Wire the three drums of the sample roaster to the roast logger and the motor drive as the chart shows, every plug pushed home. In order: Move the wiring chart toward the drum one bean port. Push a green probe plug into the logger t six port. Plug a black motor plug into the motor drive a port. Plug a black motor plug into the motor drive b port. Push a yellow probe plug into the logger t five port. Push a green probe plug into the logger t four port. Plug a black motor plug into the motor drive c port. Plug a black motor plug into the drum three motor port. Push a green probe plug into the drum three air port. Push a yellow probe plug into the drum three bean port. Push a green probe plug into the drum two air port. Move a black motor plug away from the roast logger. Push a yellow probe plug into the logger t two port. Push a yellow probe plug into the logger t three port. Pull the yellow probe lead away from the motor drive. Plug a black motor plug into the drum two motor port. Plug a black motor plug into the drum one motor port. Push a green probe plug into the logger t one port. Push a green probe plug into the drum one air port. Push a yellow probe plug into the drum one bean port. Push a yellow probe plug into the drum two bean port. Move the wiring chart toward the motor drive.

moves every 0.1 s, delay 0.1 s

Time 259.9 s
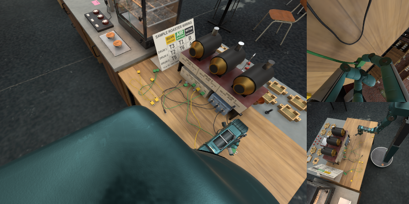C561 R613691280554577465562436455031t500529606i518510651m482510651e537638254 E561560

R480462536498470493500
R480462543498469493500
R482464549499468493500
R484469553499469494500
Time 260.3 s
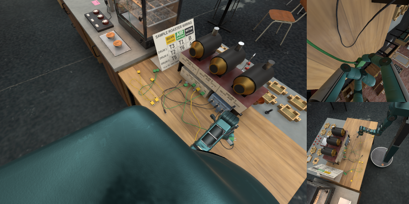C561 R605675297571570491569429485031t500529606i518510651m482510651e531640255 E561560

R488477557499469496500
R492486560499469499500
R497497558497470504500
R502505552495473507500
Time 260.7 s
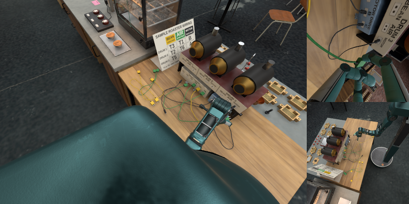C561 R600667325568569526565427522031t500529606i518510651m482510651e534636264 E561560

R506510538495479508500
R508513525495485508500
R510512514496490506500
R510508508497494504500
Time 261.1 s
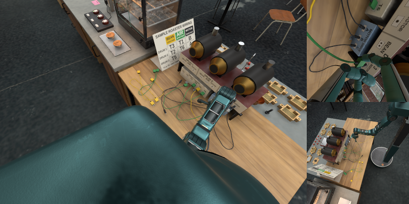C561 R603672337553577535564436542031t500529606i518510651m482510651e543629274 E561560

R509504506498497502500
R508501506
R506500504
R503501502
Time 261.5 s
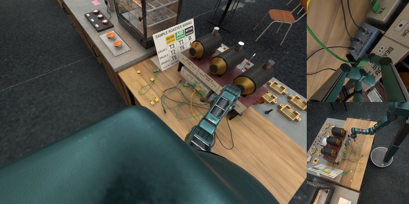C561 R606673340551579535564438545031t500529606i518510651m482510651e546625277 E561560

hold
hold
hold
hold
hold
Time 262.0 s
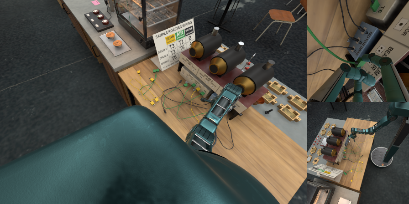C561 R606673340551579535564438545031t500529606i518510651m482510651e546625277 E561560

R505500503501500500500
R509500506502499500500
R511500507502499500500
R510501506
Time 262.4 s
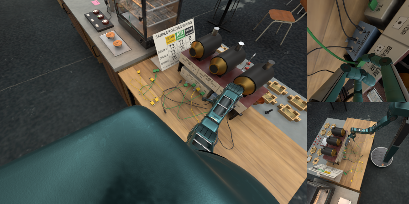C561 R610673342550578537564437544031t500529606i518510651m482510651e549623278 E561560

R507500505
R504500503
R503499503
R504499502
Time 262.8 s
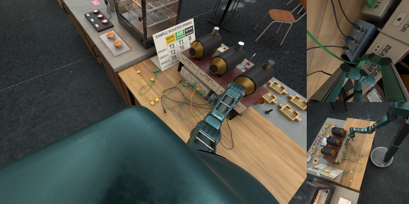C561 R612673344550578537564437544031t500529606i518510651m482510651e551621280 E561560

R504500502
R504500502
R504499503
R505499504
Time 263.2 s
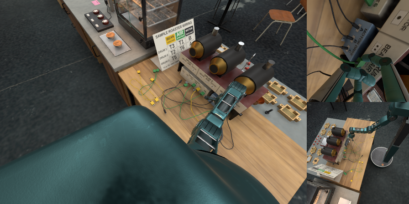C561 R613673345550578537564438545030t500529606i518510651m482510651e552619281 E561560

R506500504
R507500505
R507500505
R508499505
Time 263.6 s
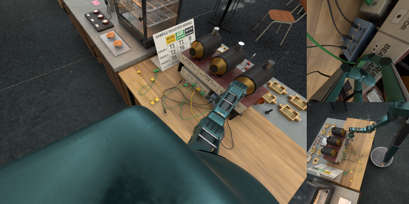C561 R614673346550578537564438545030t500529606i518510651m482510650e554617283 E561560

R509499506
R510499507
R511499507
R512499508
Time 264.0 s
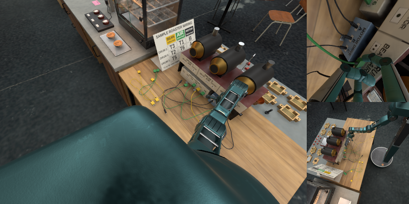C560 R616673347550579537564438545030t500529606i518510650m482510650e556615284 E561560

hold
R508499505
R504499503
R501499501
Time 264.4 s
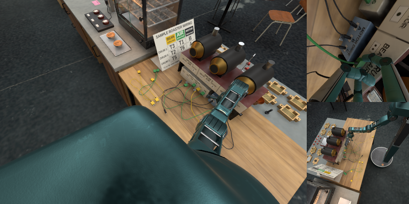C560 R616673347550578537564438545030t500529606i518510650m482510650e555615284 E561560

R501499500
R501499500
hold
hold
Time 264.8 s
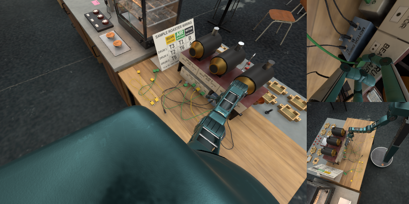C561 R615673346550578537564437545030t500529606i518510650m482510650e554617283 E561560

Ri509505499m491505499
Ri507504498m493504498
Ri508504498m492504498
Ri507504500m493504500
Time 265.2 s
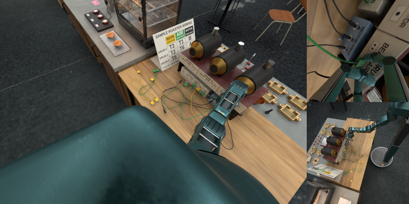C561 R615673346550578537564437544041t500529606i525514648m475514648e553616283 E561560

Ri503502503m497502503
Ri500500503m500500503
Ri498499503m504498503
Ri497498502m506496502
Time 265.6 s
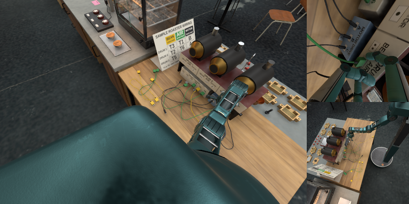C561 R615673346550578537564437544043t500529606i526515652m475515652e554616283 E561560

Ri498499501m502499502
Rm499500500
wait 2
R499496499
R497492498
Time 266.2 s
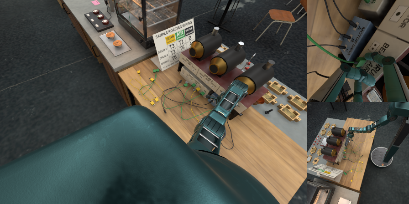C561 R615672346550578537564437544041t500529606i525514653m475514652e553617283 E561560

R495489497
R494488495500501500500
R494488491501503500500
R493490486501506499500
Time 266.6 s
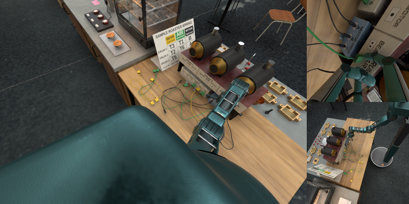C561 R613668344551578537565437543041t500529606i525514653m475514652e551620281 E561560

R493493478502511498500
R493495470503517497500
R492500460503523496500
R491504452503528495500
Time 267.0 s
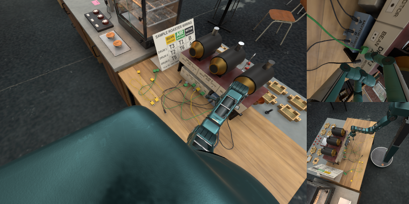C561 R610665333560575529569434529041t500529606i525514653m475514652e545629272 E561560

R489508448502531496500
R487511448501532497500
R484515450500533499500
R480519453500533501500
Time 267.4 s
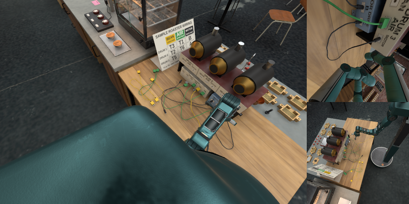C561 R605670309570571497571430491041t500529606i525514653m475514652e535637262 E561560

R477521456500532503500
R474521458500532504500
R473520459501533504500
R472520460501533504500
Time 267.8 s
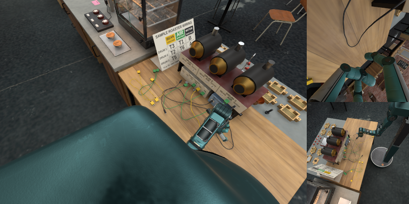C561 R595678292560574470564433462041t500529606i525514653m475514652e528641254 E561560

R472520460502532504500
R471520460503532504500
R471520461503532504500
R472519461503531504500
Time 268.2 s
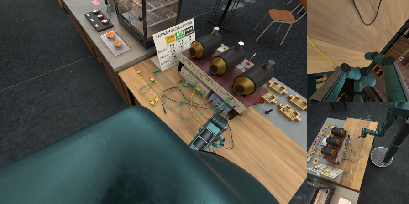C561 R581687272533579448539439432041t500529606i525514653m475514652e522643245 E561560

R474518464504529503500
R476516467504526502500
R480513473503522501500
R484511478502518501500
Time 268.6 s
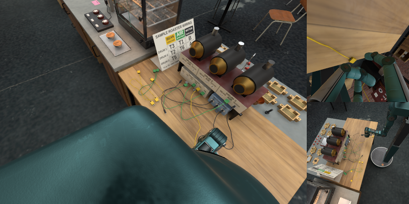C561 R571694259511582444515443419041t500529606i525514653m475514652e514644237 E561560

R488508484501513501500
R491506488501510500500
R495504492501506500500
R498502496500503500500
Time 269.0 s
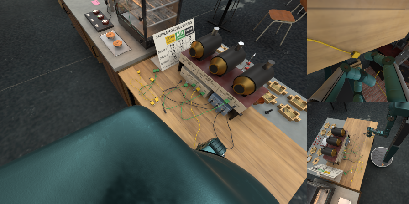C561 R566697253500584445499445416041t500529606i525514653m475514652e510644234 E561560

hold
R499500499500500500500
hold
hold
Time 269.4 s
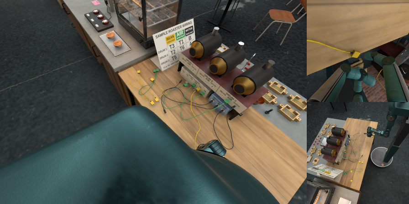C561 R565697252499584445499445416041t500529606i525514653m475514652e510644234 E561560

hold
hold
R499504499500501500500
R498508498499502500500
R497513497499503500500
